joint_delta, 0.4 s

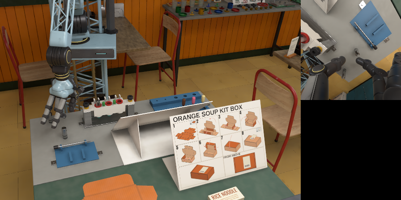R joints -14 29 -16 119 15 34 19, 622 7 944, 0 1 -100, 85 -53 0, 30, tips 0 -28 176, 30 123 159, 0 25 178, -30 121 161. Torso joints 526. Base. Camera 1815 248 1786, -83 10 -55, 9 99 3

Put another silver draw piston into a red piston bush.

R551554529475507467429501t500500500i500502499m500500500r500505495 B500500500
